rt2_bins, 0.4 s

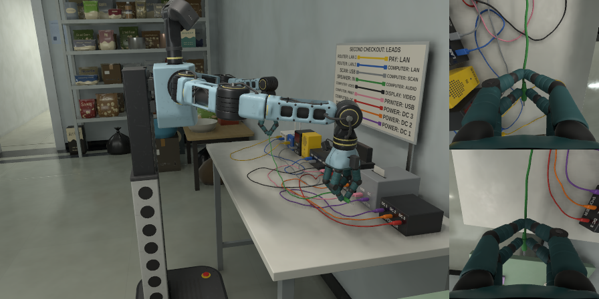R 441 -624 160, 0 5 -100, 98 17 1, 0, tips 19 -4 129, 19 6 130, -19 10 131, -19 -10 131. L 460 88 163, 0 -5 -100, -99 17 -1, 0, tips 18 4 130, 19 -5 131, -19 -10 130, -19 10 130. Base. Camera -21 -1444 560, 17 94 -29, 98 -18 -3

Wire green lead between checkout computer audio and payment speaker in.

0 132 128 126 128 128 128 255 128 128 128 128 128 128 128 128 128 128 128 128 132 128 126 128 129 128 254 128 128 128 128 128 128 128 128 128 128 128 128 181 127 129
